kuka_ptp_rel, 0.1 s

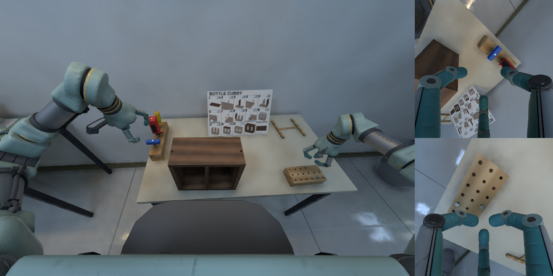R joints 57 65 -66 75 -130 96 150, 475 -526 141, 0 0 -100, 99 16 0, 20, tips 0 -18 132, 15 9 133, -15 9 132. L joints 65 51 -46 122 -164 142 76, 483 277 344, 32 1 -95, 28 96 10, 64, tips 0 40 146, 34 -20 146, -35 -20 147. Torso joints 436. Base. Head 0 49. Camera 104 -1 729, 66 0 -75, 0 -100 0

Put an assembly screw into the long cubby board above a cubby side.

R: PTP_REL {A1 -1.21, A2 -1.09, A3 0.25, A4 -1.83, A5 -0.07, A6 -1.67, A7 0.72}
R: GRIP(19.7)
